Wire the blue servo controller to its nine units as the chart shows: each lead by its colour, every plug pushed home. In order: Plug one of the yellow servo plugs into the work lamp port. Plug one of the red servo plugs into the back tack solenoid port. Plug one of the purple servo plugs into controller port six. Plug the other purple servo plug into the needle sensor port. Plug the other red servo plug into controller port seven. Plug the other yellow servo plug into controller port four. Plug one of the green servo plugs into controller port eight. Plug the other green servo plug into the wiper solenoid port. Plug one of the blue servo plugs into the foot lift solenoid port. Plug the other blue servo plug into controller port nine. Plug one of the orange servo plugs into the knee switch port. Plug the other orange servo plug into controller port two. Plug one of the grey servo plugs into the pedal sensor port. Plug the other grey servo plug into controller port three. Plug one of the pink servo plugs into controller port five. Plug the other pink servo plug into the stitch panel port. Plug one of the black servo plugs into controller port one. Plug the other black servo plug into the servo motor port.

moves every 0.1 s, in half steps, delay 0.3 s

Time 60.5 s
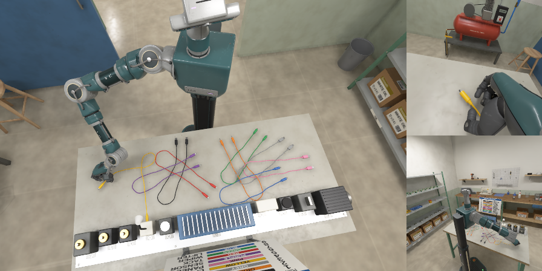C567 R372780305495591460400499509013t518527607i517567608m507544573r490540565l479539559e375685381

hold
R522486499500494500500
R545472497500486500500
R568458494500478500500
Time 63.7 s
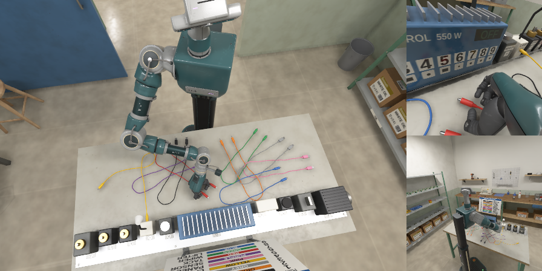C567 R501780291531591474436500423013t518527607i517567608m506544574r490540566l479539559e424715341

R507514492
R503516498
R501516502
R501512502
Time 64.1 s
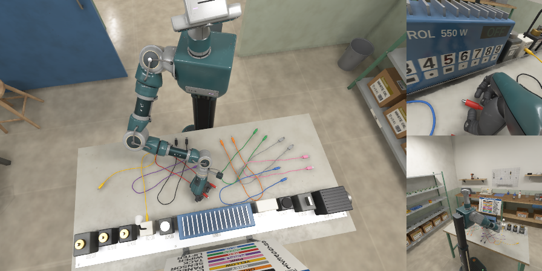C567 R502783288531591474436500423013t518527607i517567608m506544574r490540566l479539559e427716341

R501508502
R501506502
hold
Rt500502500i500497500
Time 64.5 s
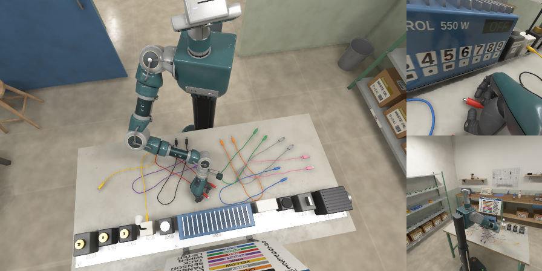C567 R502786288532591474436500423013t518528606i517567608m506544574r490540566l479539559e428717341

Rt500505500i501495500
hold
Ri500496500
Ri500496501
Ri500496501
